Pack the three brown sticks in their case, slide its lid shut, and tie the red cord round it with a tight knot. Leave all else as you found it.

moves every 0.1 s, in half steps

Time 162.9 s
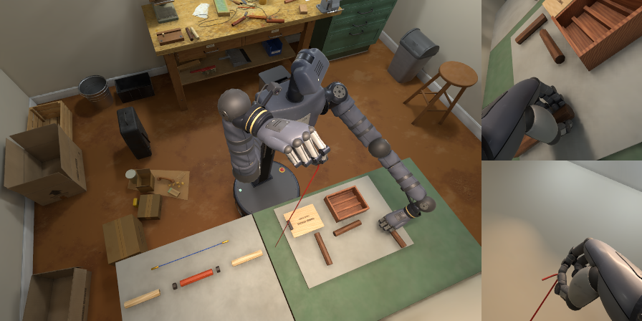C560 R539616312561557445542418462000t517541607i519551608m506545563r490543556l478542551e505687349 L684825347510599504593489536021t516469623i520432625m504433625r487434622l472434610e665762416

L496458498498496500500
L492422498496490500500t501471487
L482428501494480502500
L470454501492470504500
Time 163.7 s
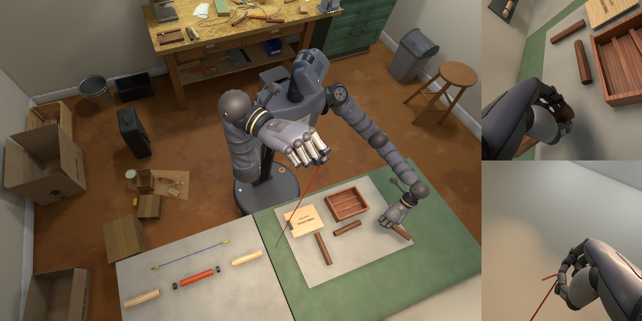C560 R540616312561557445542418462000t517541607i519551608m506545563r490543556l478542551e505687349 L673810346505600498572498569021t516469623i520432625m504433625r487434622l472434610e673772435

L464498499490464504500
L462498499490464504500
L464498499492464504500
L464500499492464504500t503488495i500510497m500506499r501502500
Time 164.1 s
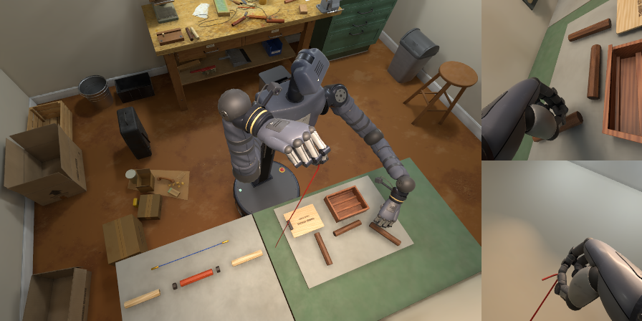C560 R540616312561557445542418462000t517541607i519551608m506545563r490543556l478542551e505687349 L665810346504600492551505586000t515450616i520443622m505439622r487438620l472434610e673779444

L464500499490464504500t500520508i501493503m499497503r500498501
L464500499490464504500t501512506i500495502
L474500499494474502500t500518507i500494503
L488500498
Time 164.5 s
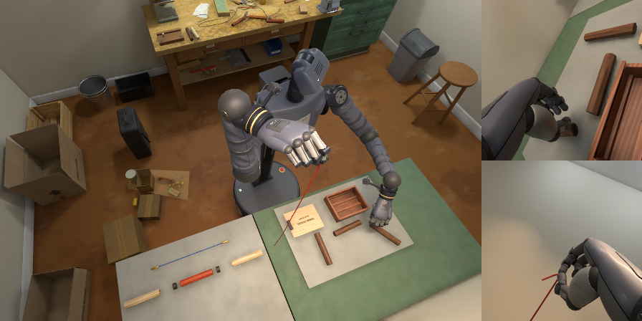C560 R540616312561557445542418462000t517541607i519551608m506545563r490543556l478542551e505687349 L659809345504599488532511594011t516463623i521438625m504437625r488437621l472434610e671784449

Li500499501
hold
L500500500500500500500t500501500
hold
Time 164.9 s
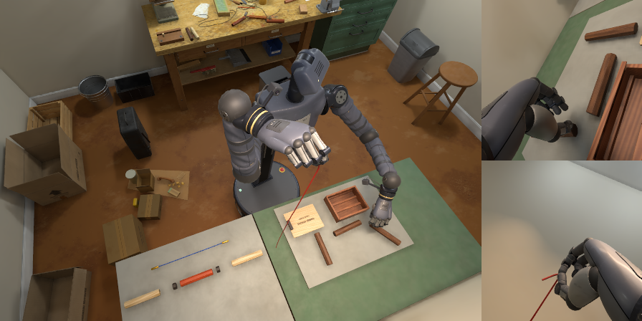C560 R540616312561557445542418462000t517541607i519551608m506545563r490543556l478542551e505687349 L659810345504599488531510595018t515470625i521437626m504436625r487437621l472434610e670784449

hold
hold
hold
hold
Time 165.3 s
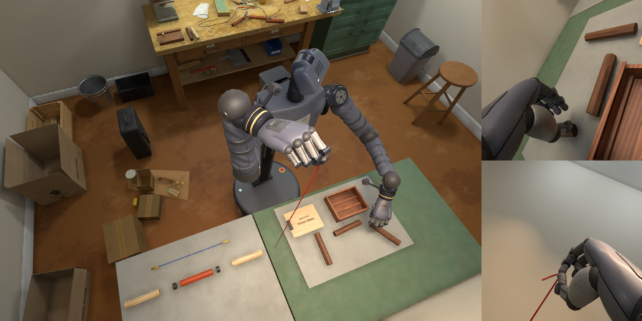C560 R540616312561557445542418462000t517541607i519551608m506545563r490543556l478542551e505687349 L659810345504599488531510594018t515470625i521437626m504436625r487437621l472434610e670785449

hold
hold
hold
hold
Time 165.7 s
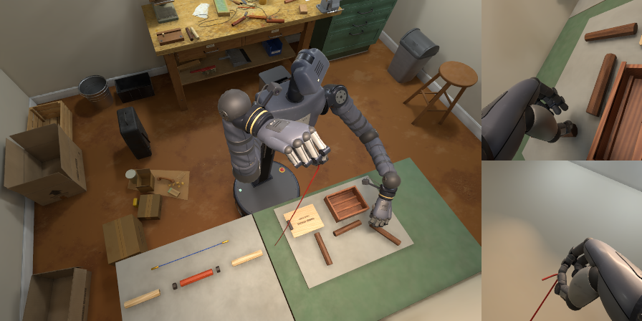C560 R539616312561557445542418462000t517541607i519551608m506545563r490543556l478542551e505687349 L659810345504599488531510594018t515470625i521437626m504436625r487437621l472434610e670785449

hold
L516504489504512500500t500503500i500496500m500497501r500496500l500496500
L531506481508524500500t500511500i500488500m500489501r500489500l500489500
L537506475508530502500m500489500r500489500
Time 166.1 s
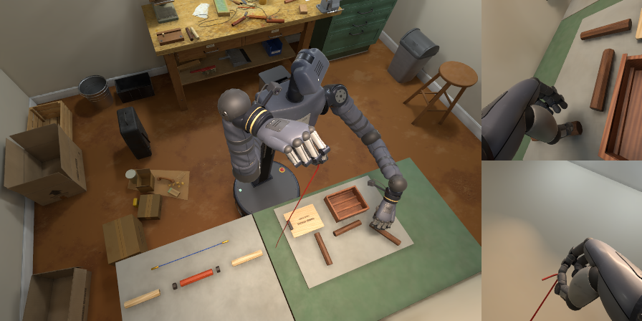C560 R539616313561557444542418462000t517541607i519551608m506545563r490543556l478542551e505687349 L663810343503600491542507591031t515476625i521430626m504430626r487430621l472427610e671782446

L537506475508530502500
L537506475508530502500
L535506477508530500500
L535506477508530500500
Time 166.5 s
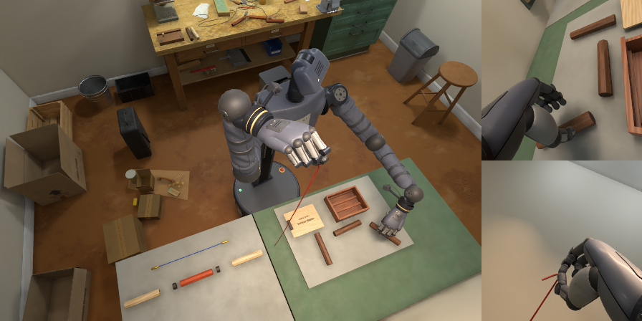C560 R540616312561557444542418462000t517541607i519551608m506545563r490543556l478542551e505687349 L671812337500600497561502579041t515481625i521425626m504425625r487425621l472423610e670775433

L531504477508528500500
L519502485504518500500
L508502496502506500500
hold
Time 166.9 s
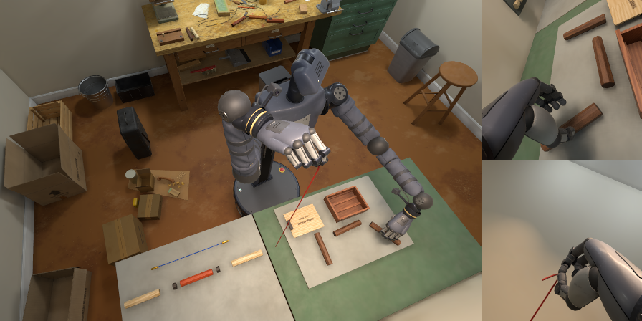C560 R539616312561557445542418462000t517541607i519551608m506545563r490543556l478542551e505687349 L674813335500600500570500572041t515481625i521425626m504425625r487425621l472423610e668768423

hold
hold
hold
L500500500
